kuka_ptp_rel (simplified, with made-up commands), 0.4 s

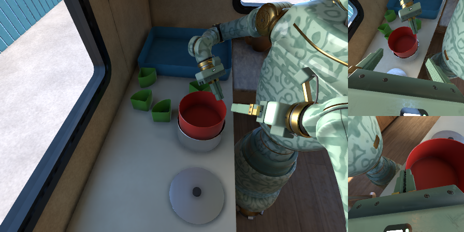R joints 16 56 -14 137 -110 94 -82, 298 -156 184, -12 73 -67, 97 24 9, 3. L joints 71 41 -37 138 -113 96 -54, 339 53 355, 7 -74 -67, -89 26 -38, 110. Torso joints 310. Base. Camera 635 270 756, -19 -57 -80, -93 36 -3

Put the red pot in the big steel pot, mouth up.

R: PTP_REL {A1 -1.91, A2 -1.64, A3 -4.93, A4 -5.22, A5 -2.69, A6 -1.86, A7 -4.13}
R: GRIP(0.0)
L: PTP_REL {A1 0.10, A2 -0.01, A3 0.07, A4 0.03, A5 0.06, A6 0.06, A7 0.07}
